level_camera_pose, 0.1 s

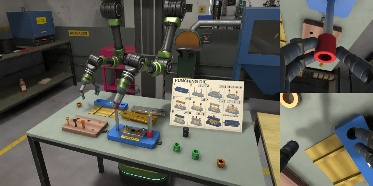R -350 568 1283, 0 100 0, 75 -1 67, 81, tips 0 -50 146, 12 48 147, -12 49 147. L -133 469 945, -40 91 13, -20 5 -98, 22, tips 0 20 144, 12 -20 146, -12 -18 146. Base. Camera 1540, -1 40 92, 100 2 0
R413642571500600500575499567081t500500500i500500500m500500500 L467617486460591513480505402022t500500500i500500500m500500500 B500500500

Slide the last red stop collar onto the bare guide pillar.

R413642571500600500575499567082i500501500 L467621486460591513480505402008t500488496i500509497m500509497
